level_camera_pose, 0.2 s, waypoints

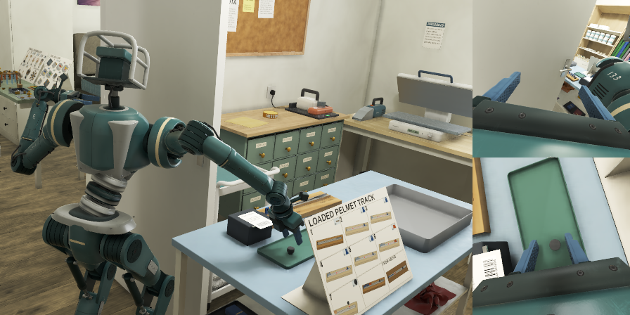R 247 732 1424, 37 87 33, 65 1 -76, 50. L -570 459 1996, 100 7 2, 2 -3 -100, 110. Base. Camera 796, 3 31 95, 100 -8 0
R562683606537587533565501424050 L357615749600507502502497400110 B500500500

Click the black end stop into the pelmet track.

R561685605537587533565501424044
